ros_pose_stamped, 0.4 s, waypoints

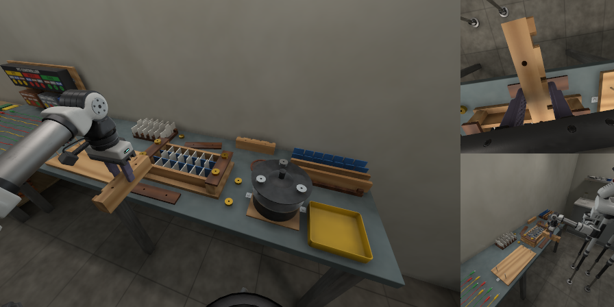R 555 402 1025, 0 -1 -100, 6 100 -1, 35. Base. Camera 254 17 1409, 77 15 -63, 19 -98 0
pose: {position: {x: 0.5548, y: 0.4017, z: 1.0251}, orientation: {x: -0.029, y: -1.000, z: 0.003, w: 0.002}}
gripper: {position: 0.0355}
base: {forward: 0.0000, left: 0.0000, turn_left: 0.000}

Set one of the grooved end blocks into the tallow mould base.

pose: {position: {x: 0.5480, y: 0.4303, z: 1.0205}, orientation: {x: 0.002, y: -1.000, z: -0.001, w: 0.003}}
gripper: {position: 0.0000}
